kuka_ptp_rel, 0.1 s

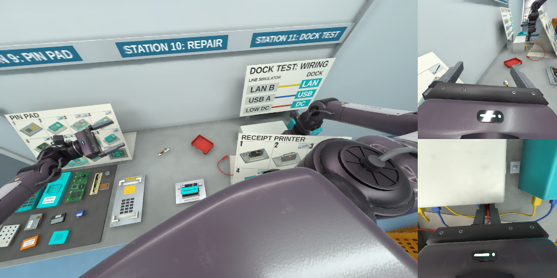R joints 86 108 -119 94 -52 -2 -85, 247 -600 48, 8 -3 -100, -34 -94 0, 11. L joints 66 41 -97 57 12 68 -124, 621 122 212, 9 -99 -7, -96 -7 -28, 110. Torso joints 791. Base. Camera 116 -38 690, 48 -29 -83, -51 -86 0

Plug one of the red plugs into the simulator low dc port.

R: PTP_REL {A1 0.51, A2 -0.36, A3 -0.30, A4 -0.40, A5 -0.18, A6 0.05, A7 0.03}
R: GRIP(0.0)
